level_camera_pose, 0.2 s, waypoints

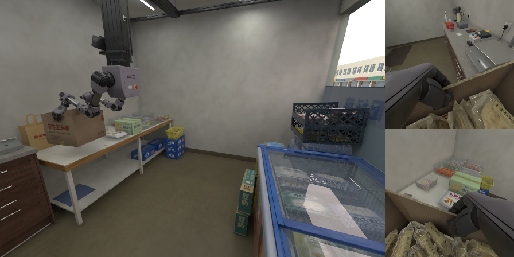R -1205 321 1796, -43 90 -5, 21 16 96, 0, tips 13 52 120, 22 65 128, 5 67 128, -13 67 123, -32 67 109. L -1280 321 1448, -38 90 22, 22 -14 97, 0, tips 13 -46 122, 21 -59 127, 5 -61 129, -12 -61 123, -31 -60 111. Base. Camera 651, 0 27 96, 100 -1 0
R199580699457590495521516596000t500500500i500500500m500500500r500500500l500500500 L180580612462590522522486597000t500500500i500500500m500500500r500500500l500500500 B500500500

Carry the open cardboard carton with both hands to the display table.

R197578697455589493521518596000t506521487i498472489m500482492r501491497l500497500 L179578615462589524521483596000t507474484i498525489m500518492r501510496l501511497 B550490475
